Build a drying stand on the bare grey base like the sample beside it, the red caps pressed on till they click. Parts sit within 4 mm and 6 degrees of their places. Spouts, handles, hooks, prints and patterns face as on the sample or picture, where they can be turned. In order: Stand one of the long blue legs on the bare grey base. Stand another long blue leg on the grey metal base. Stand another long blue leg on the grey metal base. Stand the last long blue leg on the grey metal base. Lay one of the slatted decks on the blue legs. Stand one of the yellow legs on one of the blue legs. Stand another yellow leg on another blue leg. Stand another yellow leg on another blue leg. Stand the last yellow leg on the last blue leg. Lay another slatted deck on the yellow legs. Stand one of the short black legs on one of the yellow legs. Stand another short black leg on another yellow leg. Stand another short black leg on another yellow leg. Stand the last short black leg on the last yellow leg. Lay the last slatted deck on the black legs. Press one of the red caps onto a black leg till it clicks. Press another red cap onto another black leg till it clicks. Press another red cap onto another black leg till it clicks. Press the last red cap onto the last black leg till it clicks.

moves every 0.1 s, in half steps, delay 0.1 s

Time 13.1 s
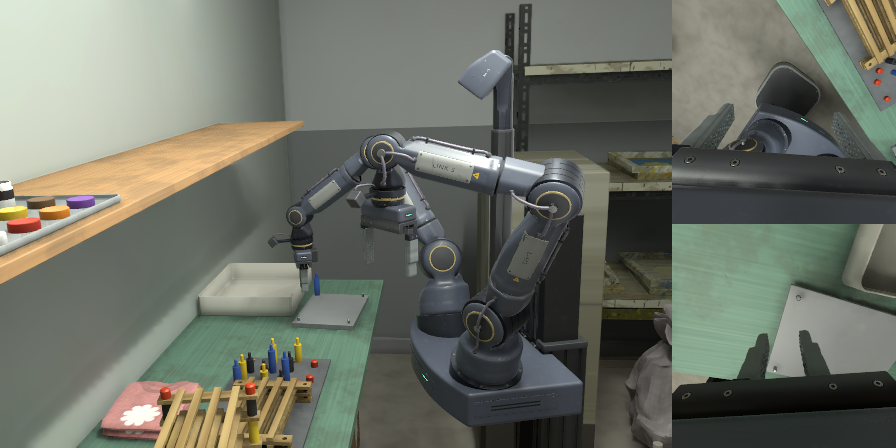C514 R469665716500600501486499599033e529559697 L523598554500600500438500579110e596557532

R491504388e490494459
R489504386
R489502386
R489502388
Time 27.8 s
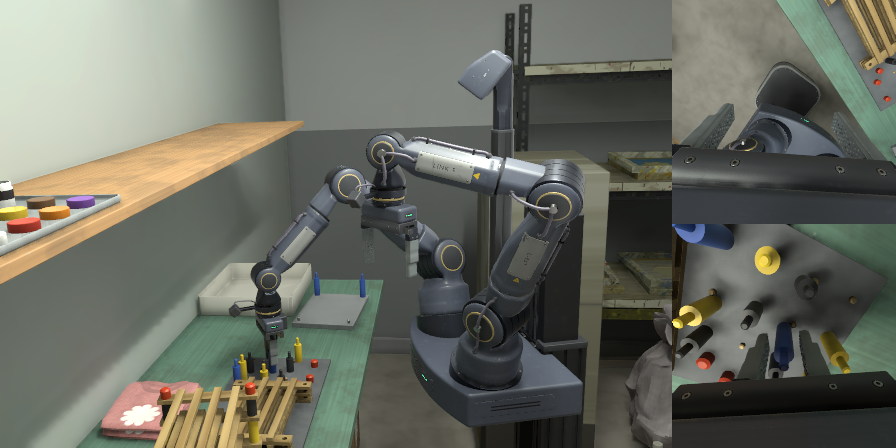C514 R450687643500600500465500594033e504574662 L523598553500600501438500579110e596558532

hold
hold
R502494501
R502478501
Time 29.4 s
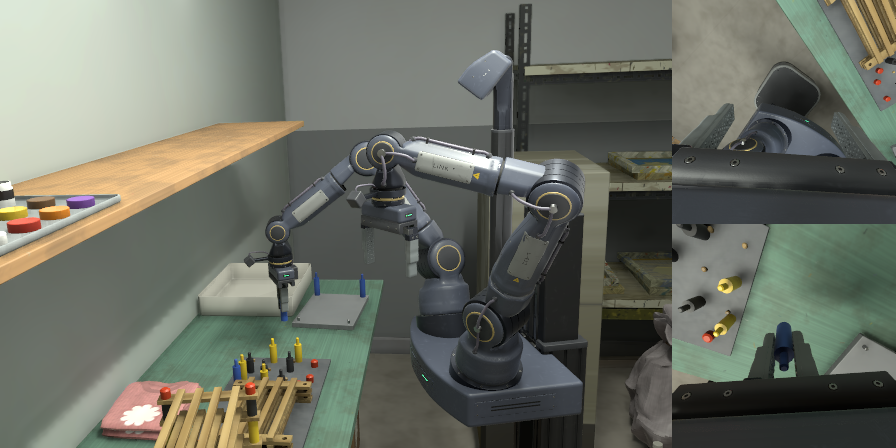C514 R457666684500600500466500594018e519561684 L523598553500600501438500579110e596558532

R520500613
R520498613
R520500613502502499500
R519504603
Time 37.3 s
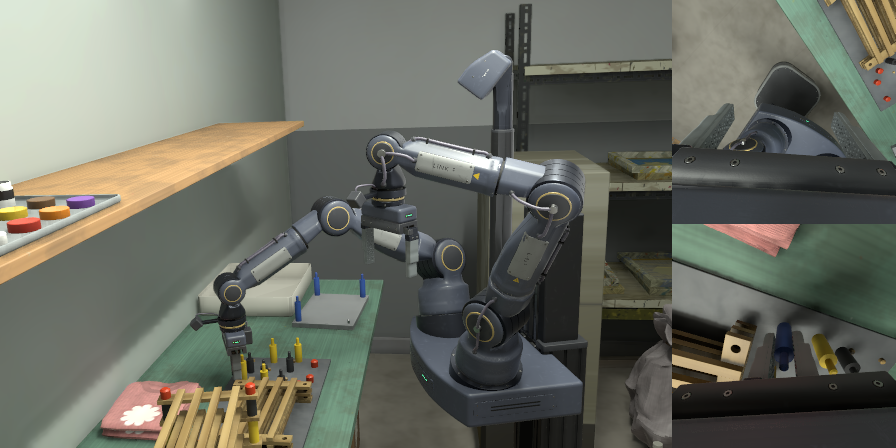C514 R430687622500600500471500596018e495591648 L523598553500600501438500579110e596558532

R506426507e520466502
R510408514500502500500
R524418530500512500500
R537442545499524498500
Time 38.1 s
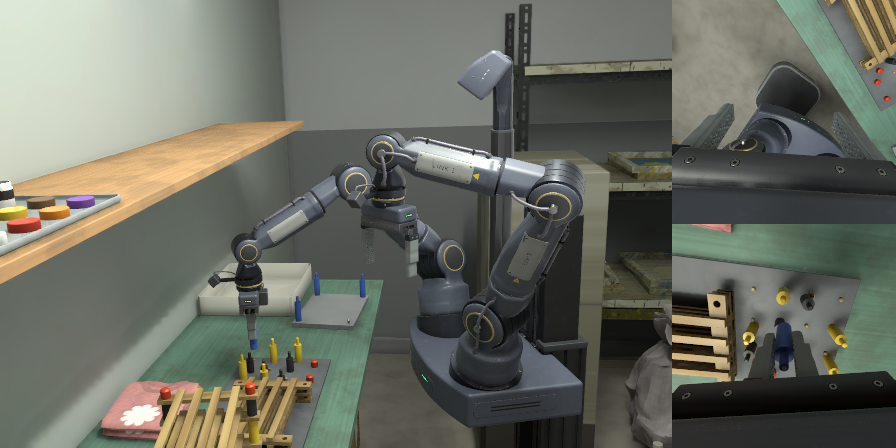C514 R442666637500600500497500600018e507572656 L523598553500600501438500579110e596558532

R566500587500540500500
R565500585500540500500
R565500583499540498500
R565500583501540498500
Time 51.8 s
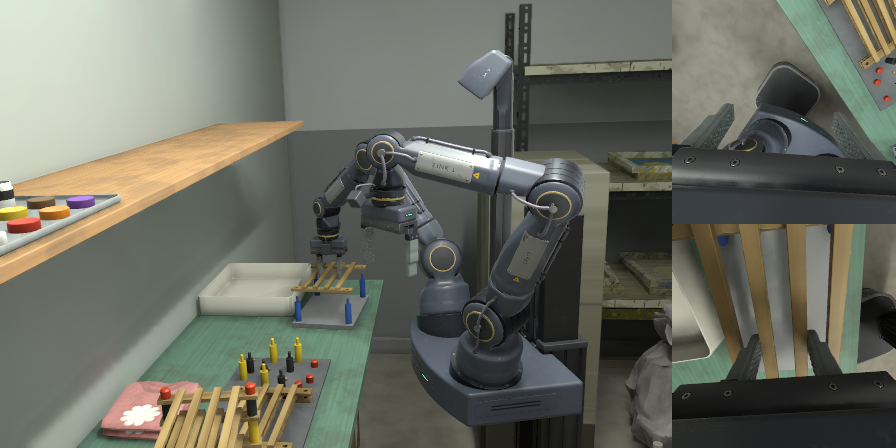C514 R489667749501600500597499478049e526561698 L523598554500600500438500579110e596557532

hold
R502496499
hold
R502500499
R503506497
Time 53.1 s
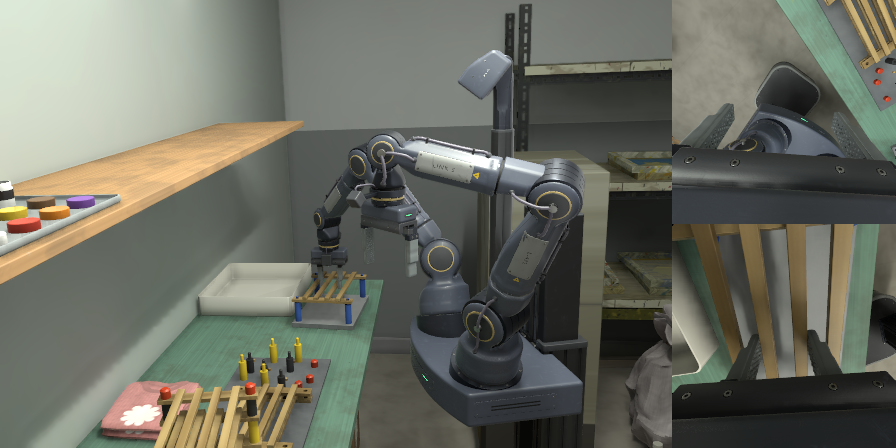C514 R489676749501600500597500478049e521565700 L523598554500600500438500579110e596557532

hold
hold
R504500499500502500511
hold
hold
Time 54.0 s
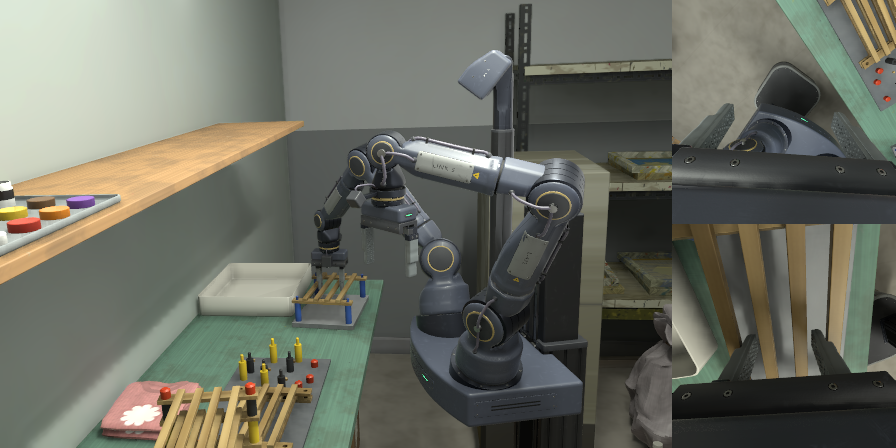C514 R489676749501600500597500477060e521565700 L523598554500600500438500579110e596557532

R496446480
R491448457
R483470424e523472460
R478492400498500501473e513478454
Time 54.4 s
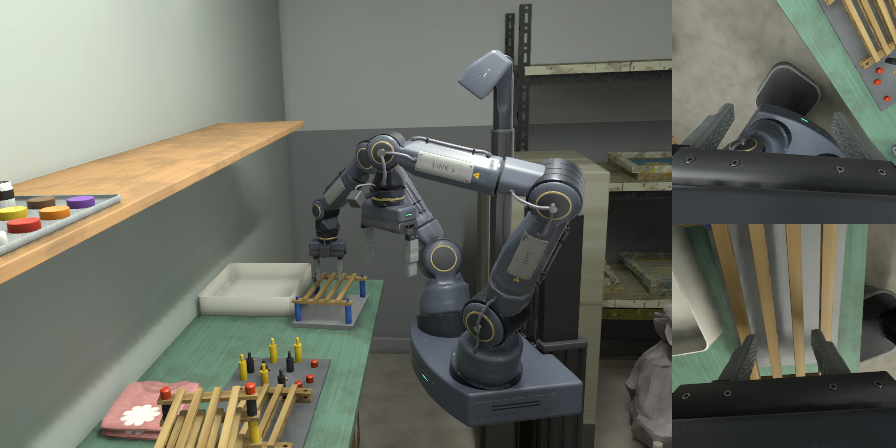C514 R488666743500600500597500477060e526560696 L523598554500600500438500579110e596557532

R472504385e508484452
R474508385500500500500
R474508387
R473506383
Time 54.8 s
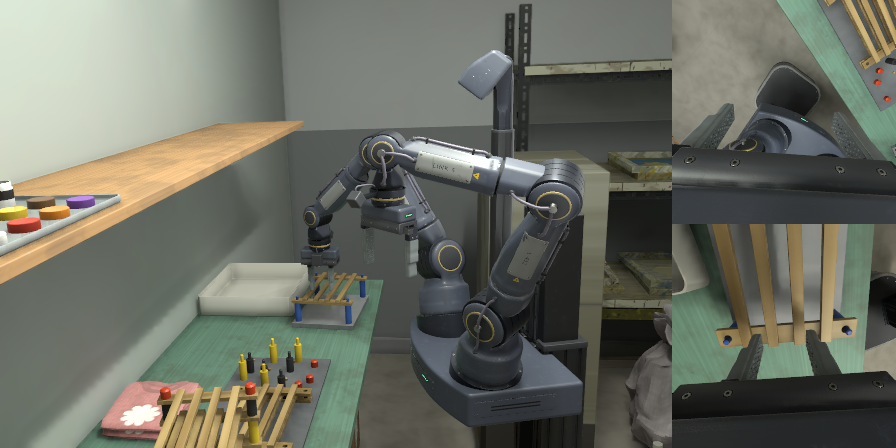C514 R482667719500600500597500477041e528556686 L523598554500600500438500579110e596558532

R474506387
R474506387
R473506383
R474506387
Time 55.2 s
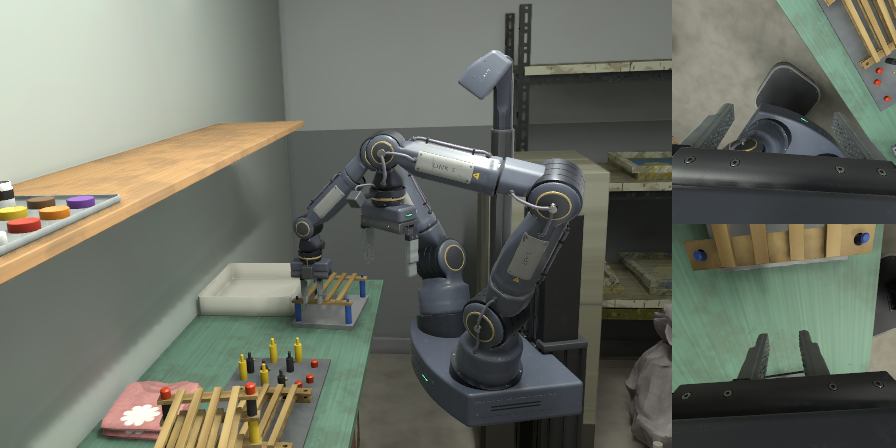C514 R476669695500600500597500477033e528555675 L523598554500600500438500579110e596558532

R474508387
R472508385
R473506391
R477508403
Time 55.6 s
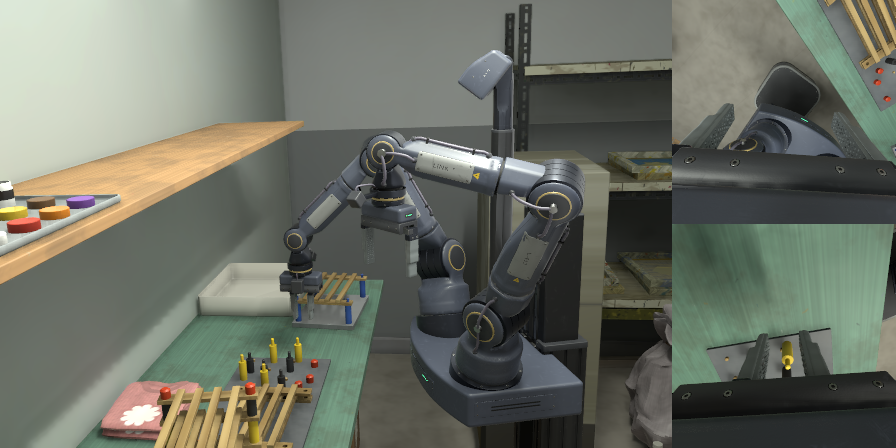C514 R470670671500600501597500477033e525557662 L523598553500600500438500579110e596558532

R485518429
R493526464
R497520489
hold
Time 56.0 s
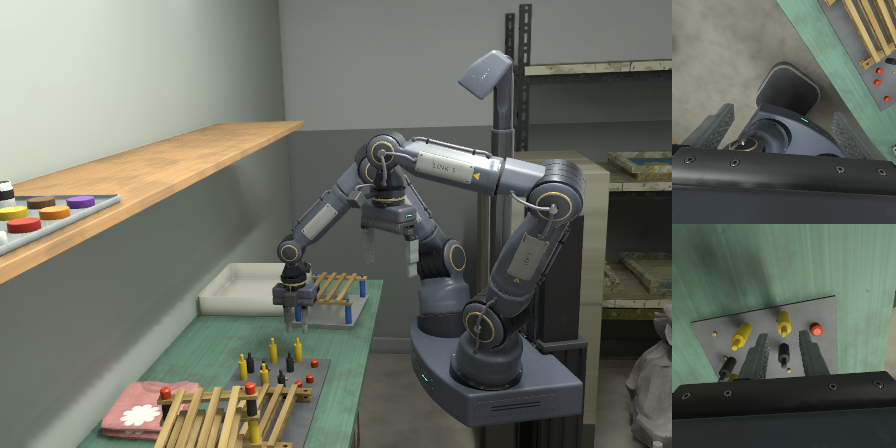C514 R467675658501600500597500477033e523561653 L523598553500600501438500579110e596558532

hold
hold
hold
R504516501
R506536500
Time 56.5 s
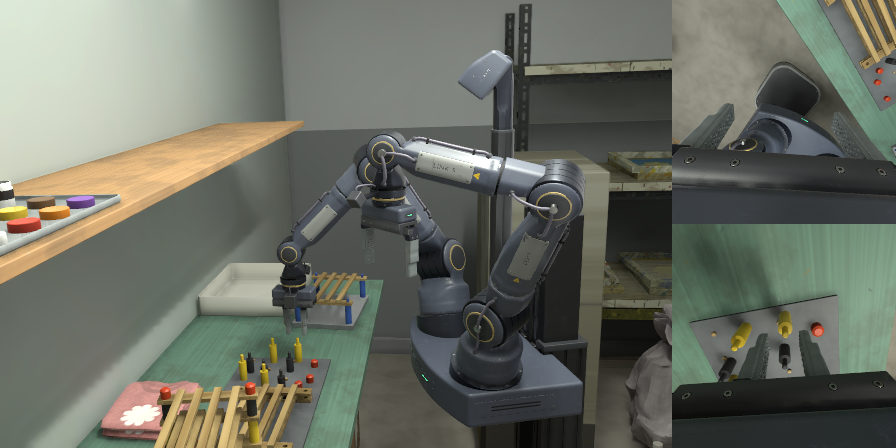C514 R467675658500600500597500477033e522561652 L523598553500600501438500579110e596558532

R504552501
R501558502
R502554499
R502538499
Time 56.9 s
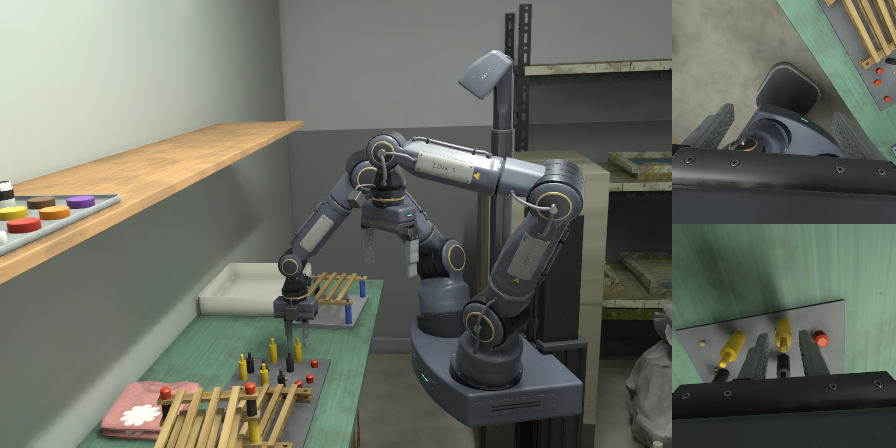C514 R467685658500600500597500477033e516566651 L523598553500600501438500579110e596558532

R502520501
hold
hold
R501498502500500500467
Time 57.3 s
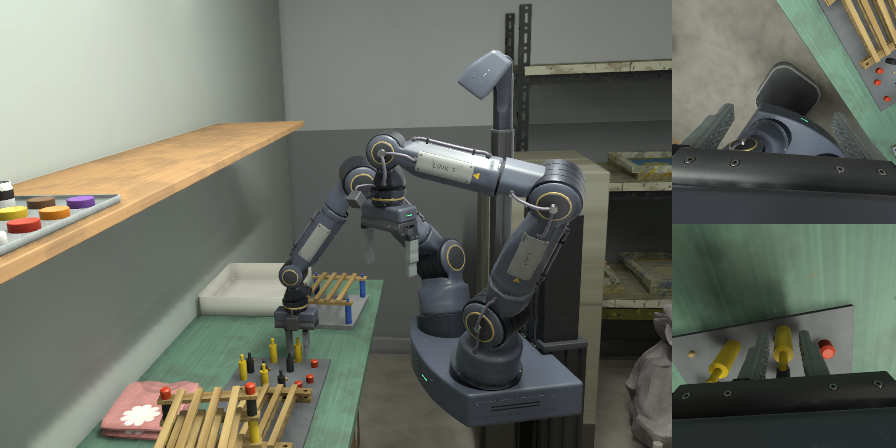C514 R467690658500600500597500477033e513568651 L523598553500600501438500579110e596558532

hold
hold
R502498501
hold
hold
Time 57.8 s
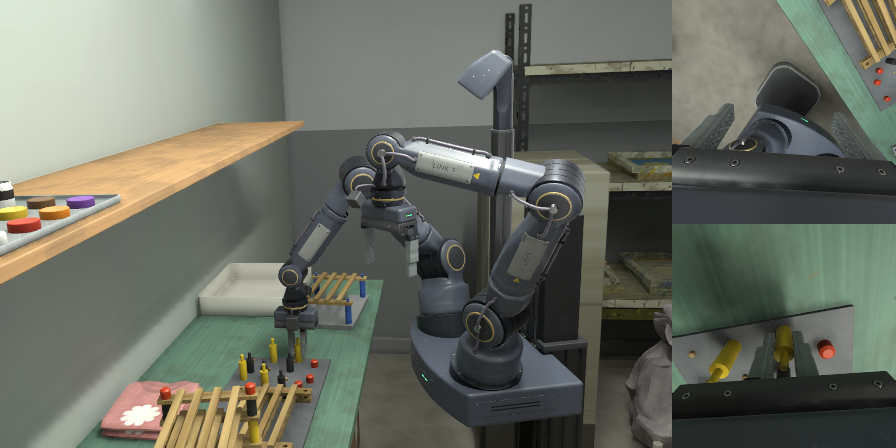C514 R467690658500600500597500477018e513568651 L523598553500600501438500579110e596558532

R502496499
R502478499
R501454504
R503428518
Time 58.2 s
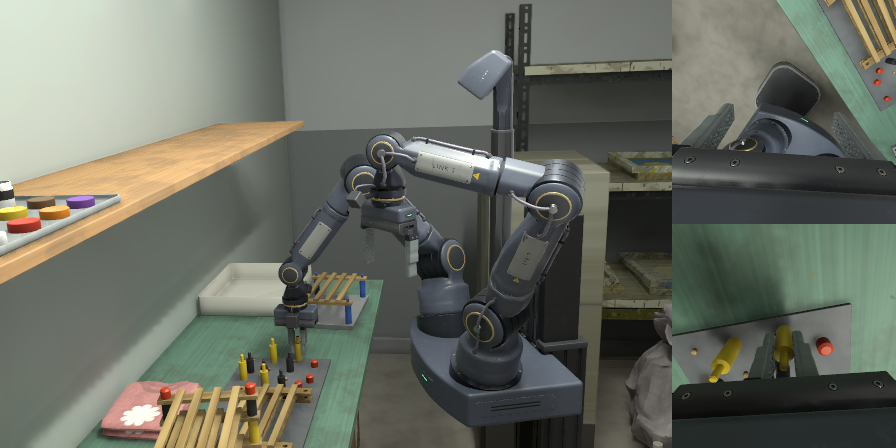C514 R467687658500600500597500477018e514567651 L523598553500600501438500579110e596558532

R505414536
R508424567
R507446594500498500500
R509468612
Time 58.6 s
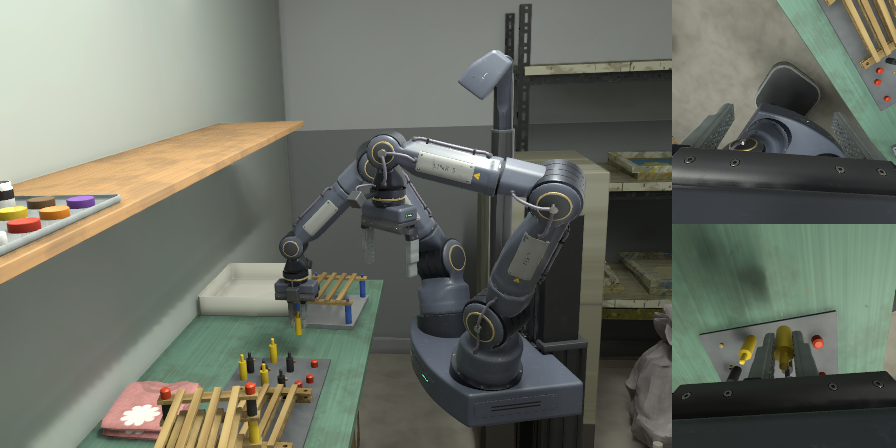C514 R468672668500600500597500477018e523559657 L523598553500600501438500579110e596558532

R511476618500496500500
R511480618
R510480616
R510480616500498500500
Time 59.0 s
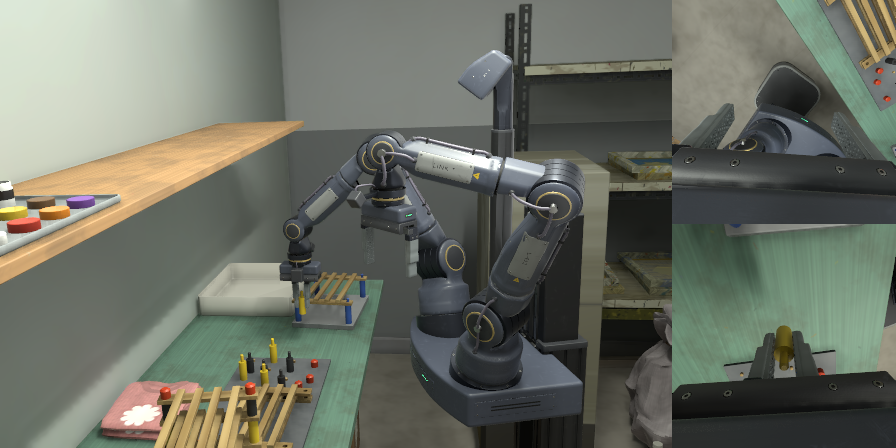C514 R470667692500600500598500479018e525557670 L523598553500600501438500579110e596558532

R511480614500496500500
R510480616502496499500
R509480614
R509480614501498502500
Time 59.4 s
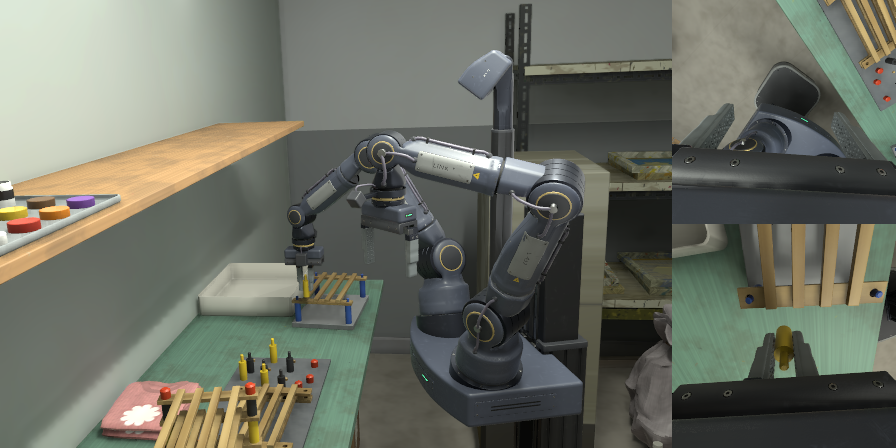C514 R471663716500600500598500482018e525557682 L523598554500600501438500579110e596558532

R511480614501496502500
R512478617
R510478616
R509480612500498500500
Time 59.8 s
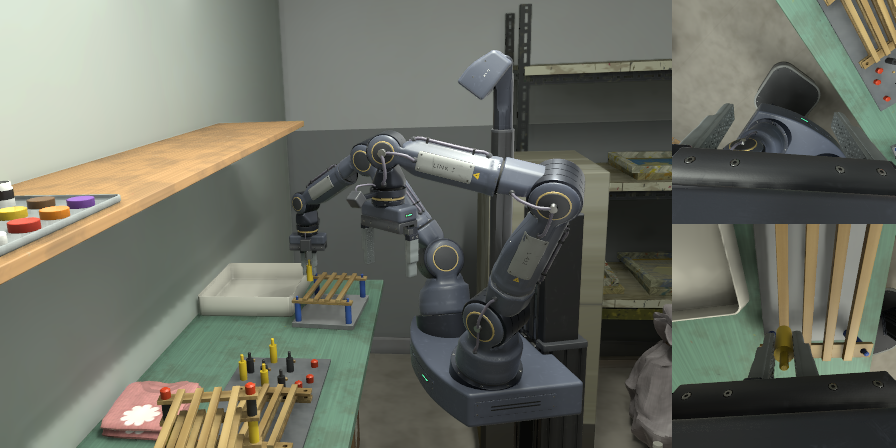C514 R473659741500600500599500483018e523561692 L523598554500600501438500579110e596558532

R511480614500496500500
R512480615
R512480615502498499500
R508486604502496499500
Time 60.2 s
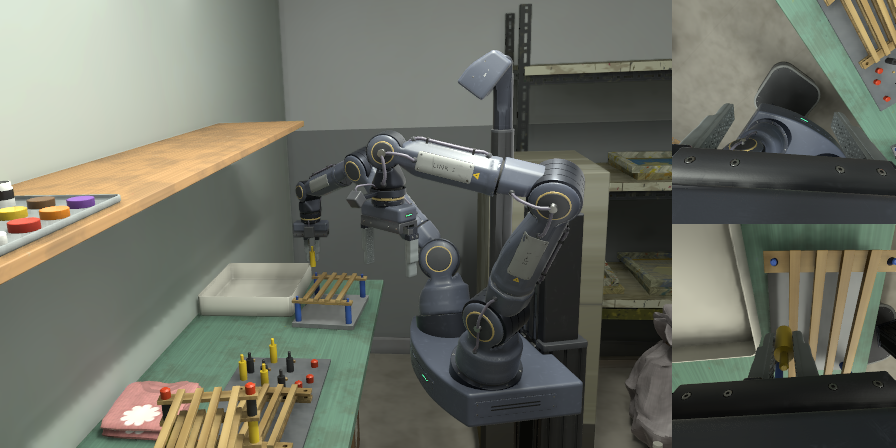C514 R475655765500600499599500485018e518569703 L523598554500600501438500579110e596558532

R508492589
R505508559
R505522530501500502500
R501520510
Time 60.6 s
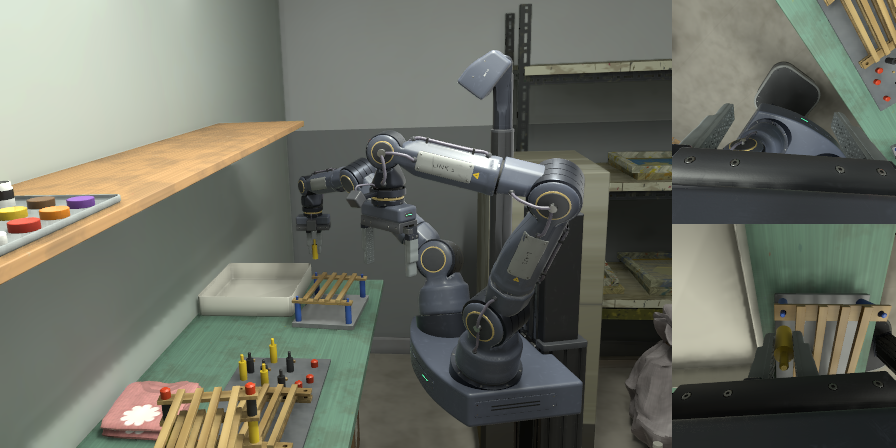C514 R476655781501600500599499487018e514579714 L523598554500600500438500579110e596558532

R502506501
hold
hold
hold
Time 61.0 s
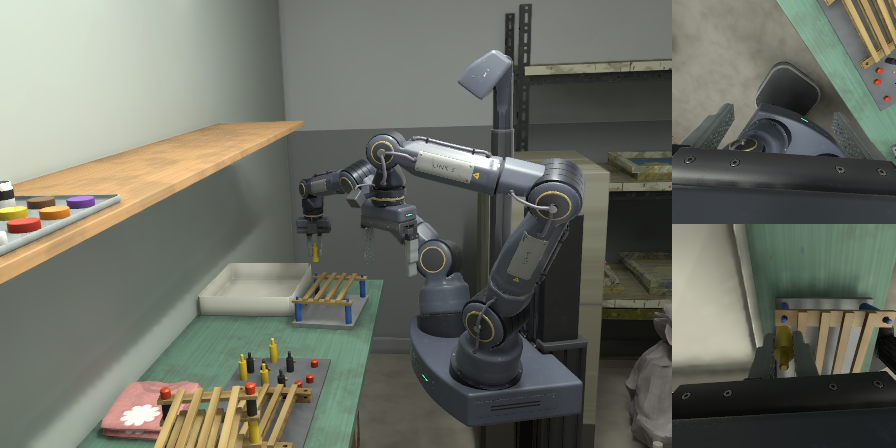C514 R476657782500600500599500487018e514580716 L523598554500600500438500579110e596558532

hold
R501498498
R503496495
hold
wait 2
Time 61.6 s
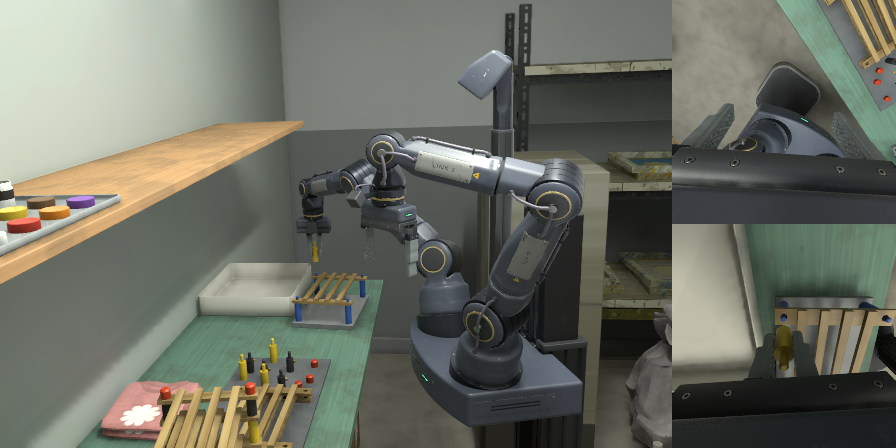C514 R476657781500600500599500487018e514580715 L523598554500600500438500579110e596558532

R502518499
R502536499
R502544499
R502540499
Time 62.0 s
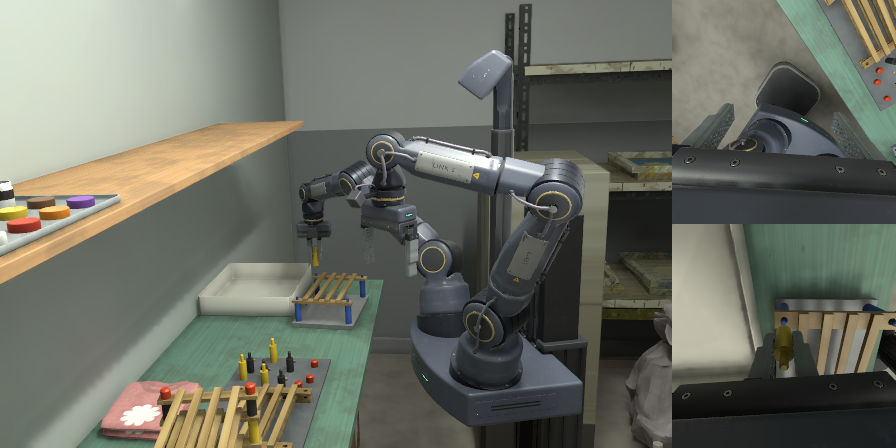C514 R476662781500600500599500487018e513581716 L523598554500600500438500579110e596558532

R502530499
R504522499
R504520499e489510499
R501520498
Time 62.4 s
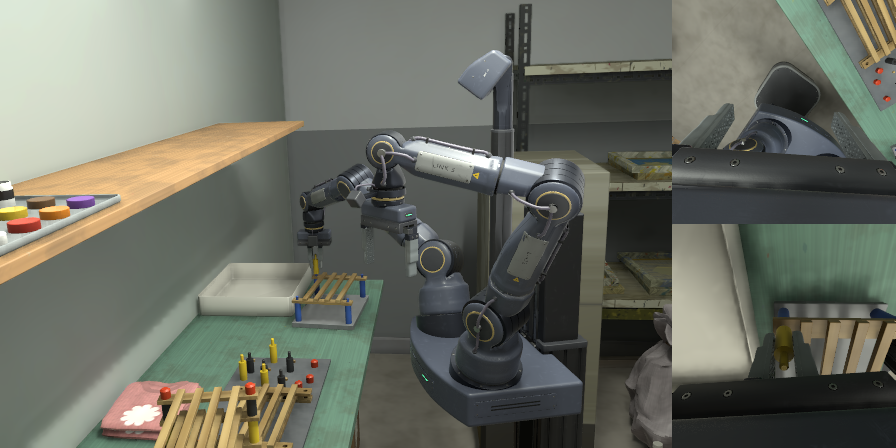C514 R476668781500600500599500487018e512583717 L523598554500600500438500579110e596558532

R501524498
R501526498
R501522498
hold
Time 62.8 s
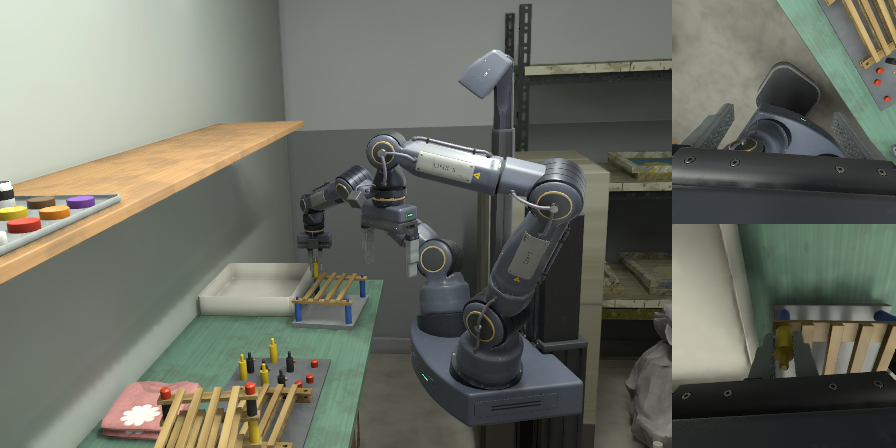C514 R476670781500600501599500487018e511585716 L523598553500600501438500579110e596557532

hold
R503510497
R503502497498500499515
R504500499
R504500499500500500500
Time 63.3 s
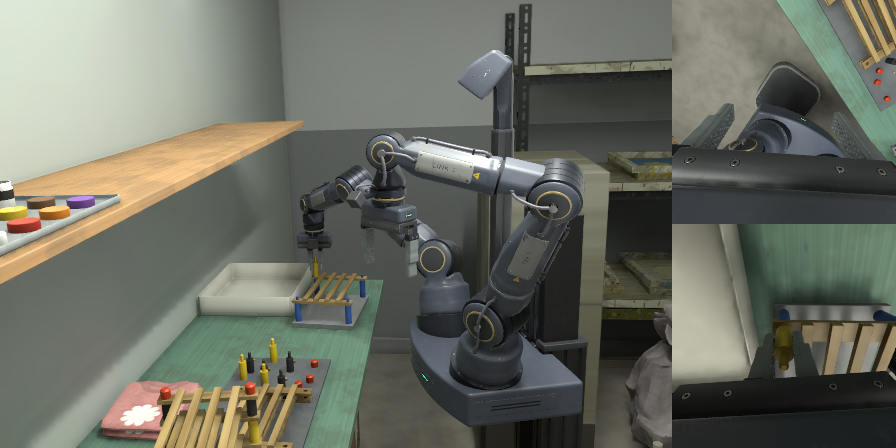C514 R476670781500600500599500487018e511585716 L523598554500600500438500579110e596557532

hold
hold
hold
R501492498
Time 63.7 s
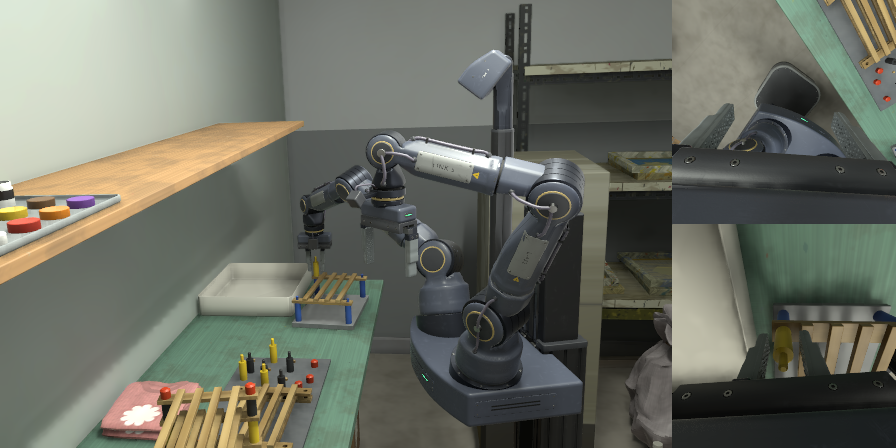C514 R476671781500600500599500487033e511585716 L523598554500600500438500579110e596557532

R501476498
R501454496
R496436480
R494430458
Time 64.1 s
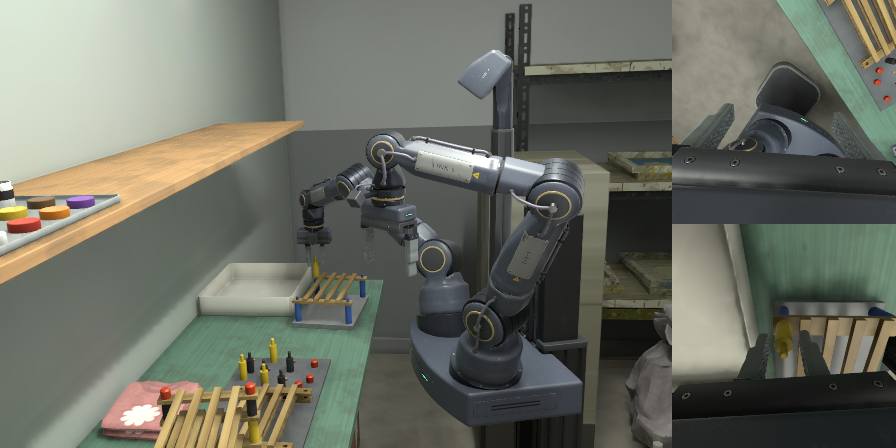C514 R476664781500600500599500487033e512583716 L523598554500600500438500579110e596557532

R486454427
R483484401
R478502385500498500500
R478508385
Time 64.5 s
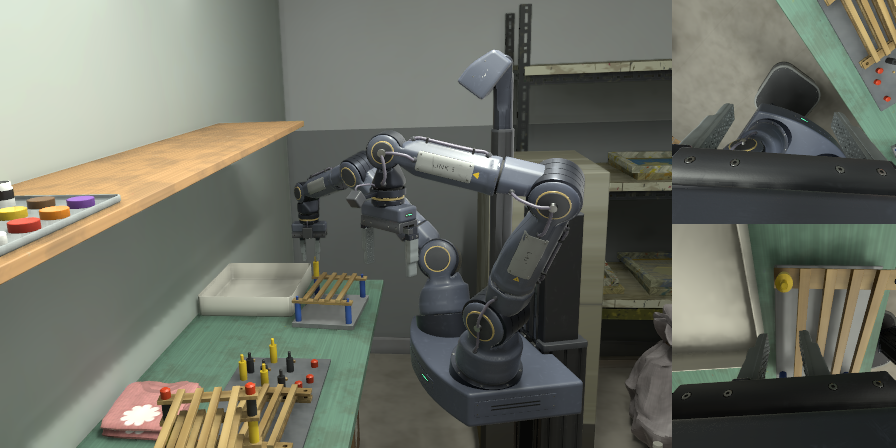C514 R472657764500600500599500487033e515573706 L523598554500600500438500579110e596557532

R478510385
R477510384
R478508385
R478510385
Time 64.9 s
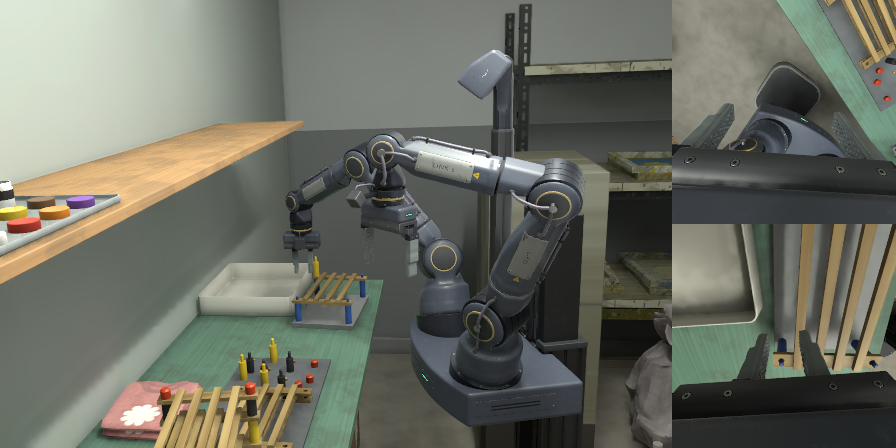C514 R467659740500600501599500488033e518565694 L523598554500600500438500579110e596557532

R479510387498498501500e500488446
R476510386e498492446
R476510386
R478510385500498500500
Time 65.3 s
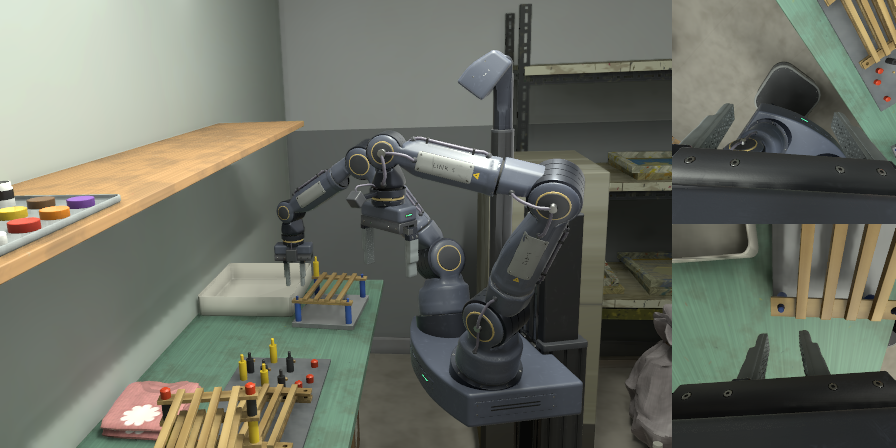C514 R462662716500600500599500489033e519561683 L523598554500600500438500579110e596558532

R478510385
R478510385
R477510388
R478510385
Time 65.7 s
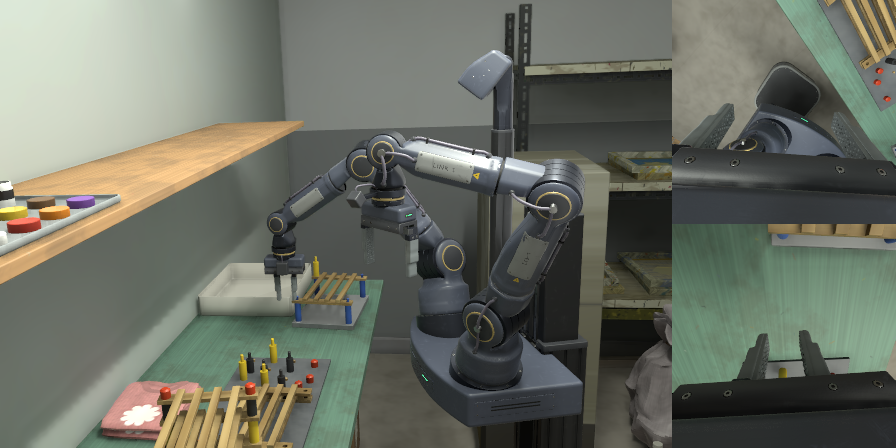C514 R457664692500600500599500489033e518561672 L523598554500600500438500579110e596558532

R478510385
R478512385498498501500
R479522396
R482534412
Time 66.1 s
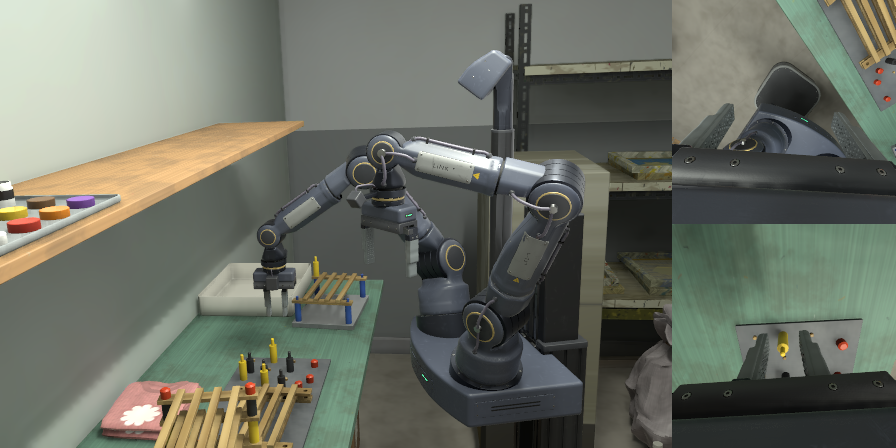C514 R452667668500600500600500490033e516563660 L523598553500600500438500579110e596558532

R488538447
R497536476
R501522496
hold
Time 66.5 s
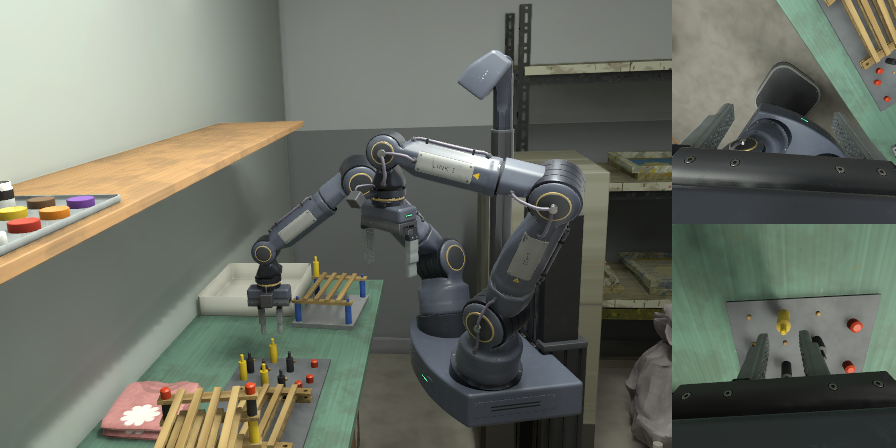C514 R450675658500600500600500490033e512568652 L523598553500600501438500579110e596558532

R501500502
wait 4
R501500504
hold
hold
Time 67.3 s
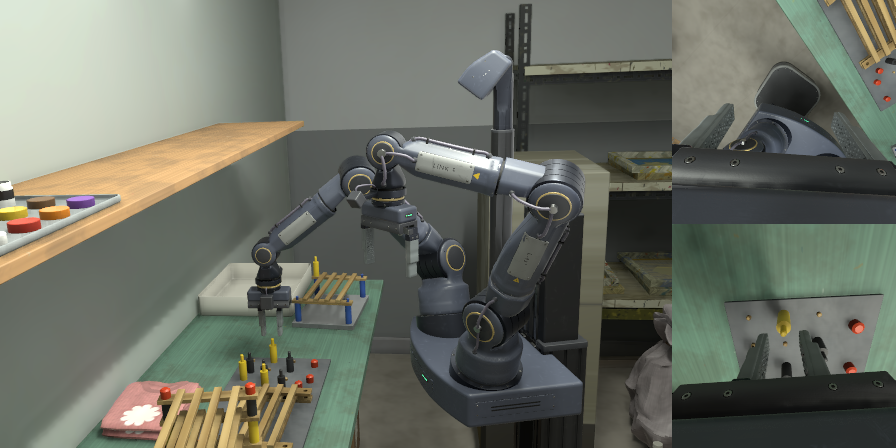C514 R450675658500600500600500490033e512569652 L523598553500600501438500579110e596558532

R502498501
hold
R502508501
R502524501
R502544501
R502556501
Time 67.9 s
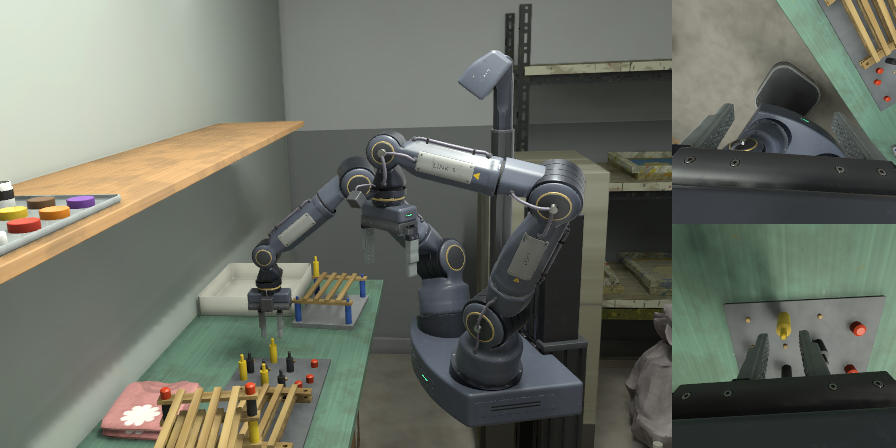C514 R450678659500600500600500490033e511570652 L523598553500600501438500579110e596558532

R502556501
R502546501
R502528501
R502512499
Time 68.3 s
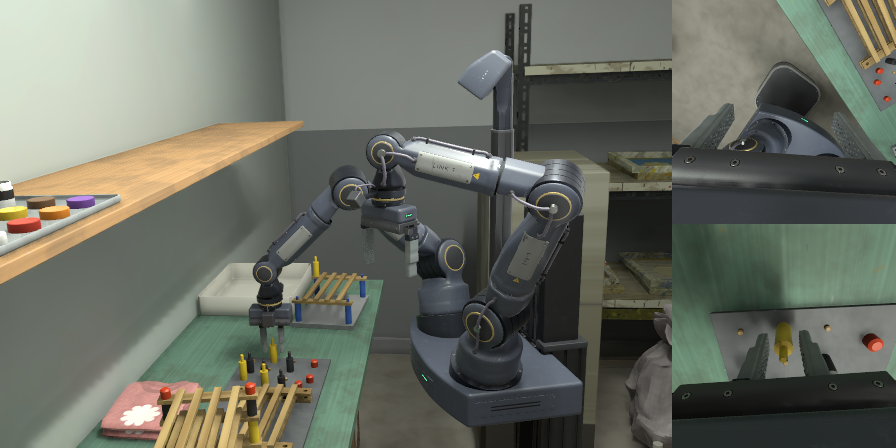C514 R450689659500600500600500490033e506575652 L523598553500600501438500579110e596558532

hold
hold
R502498501500500500467
hold
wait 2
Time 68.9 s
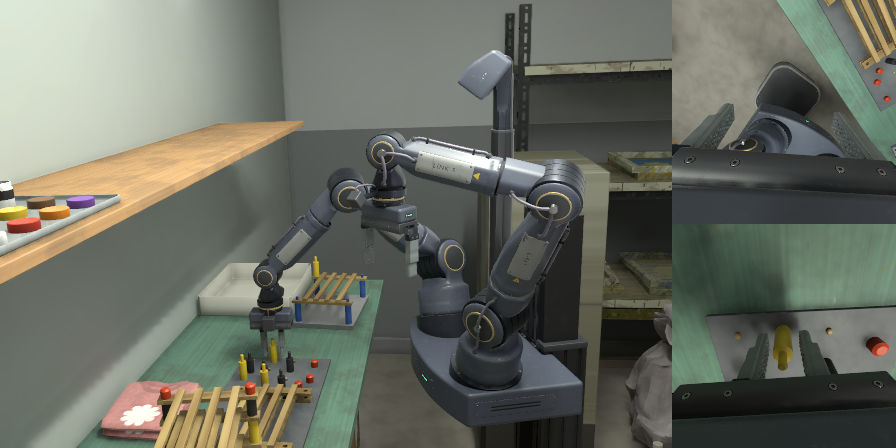C514 R450690659500600500600500490033e505576651 L523598553500600501438500579110e596558532

hold
hold
hold
hold
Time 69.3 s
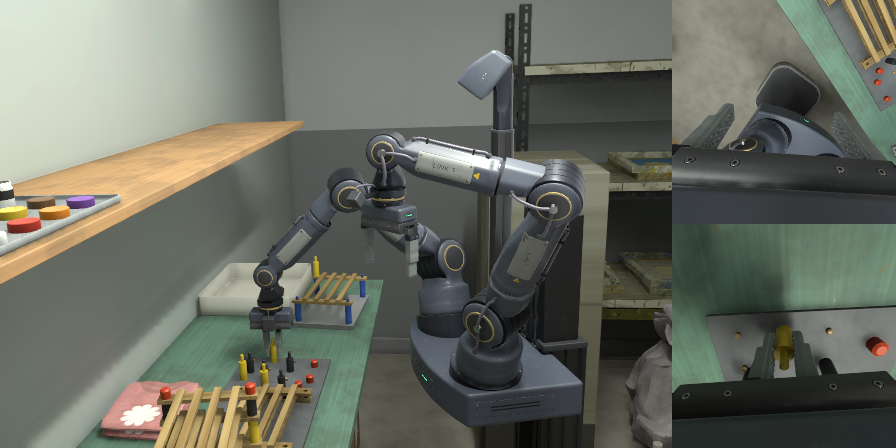C514 R450690659500600500600500490018e505576651 L523598553500600501438500579110e596558532

R501488502
R501470502
R507446510
R516428526
R530430551
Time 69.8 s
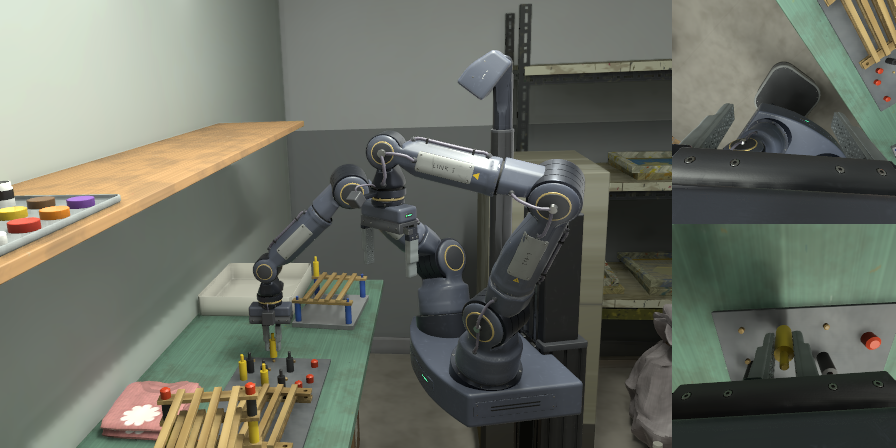C514 R450685659500600500600500490018e508572652 L523598553500600501438500579110e596558532

R545448574
R552468591
R557476600
R557480598502498499500
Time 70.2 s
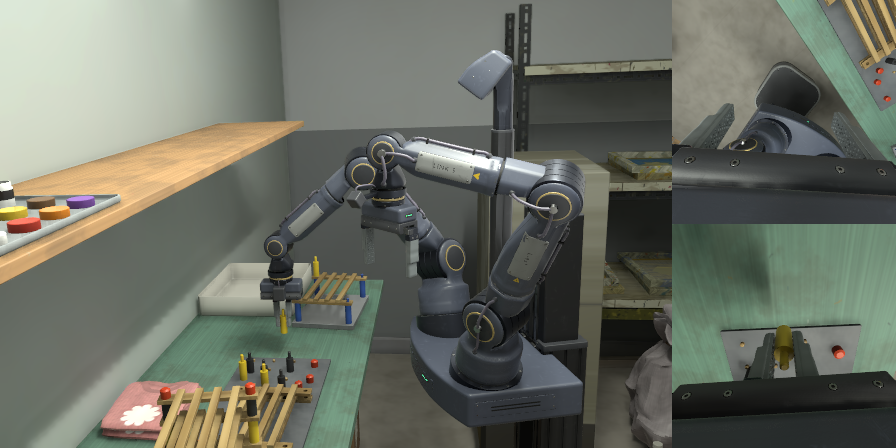C514 R458673673500600500600500490018e516563661 L523598553500600501438500579110e596558532

R559478599
R556478596
R557478598
R557478598
